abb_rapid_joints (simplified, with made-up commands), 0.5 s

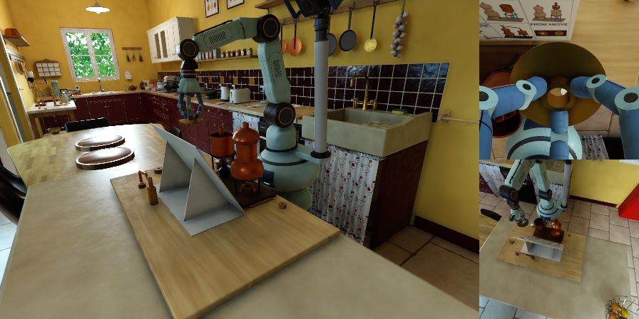R joints 9 1 102 2 68 110, 417 -60 297, 6 0 -100, -49 -87 -3, 26, tips 0 -21 146, 17 10 146, -18 11 146. Torso joints 308. Base. Camera 815 935 477, -50 -79 -34, -84 55 -4
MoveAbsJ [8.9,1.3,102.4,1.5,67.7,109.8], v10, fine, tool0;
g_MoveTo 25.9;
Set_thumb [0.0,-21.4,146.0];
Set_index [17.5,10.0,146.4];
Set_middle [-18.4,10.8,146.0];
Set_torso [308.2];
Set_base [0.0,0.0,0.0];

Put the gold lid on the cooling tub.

MoveAbsJ [-4.0,-9.3,112.7,0.2,68.0,117.2], v300, fine, tool0;
g_MoveTo 11.1;
Set_thumb [0.0,-12.8,143.0];
Set_index [4.9,3.1,140.6];
Set_middle [-7.5,4.8,140.9];
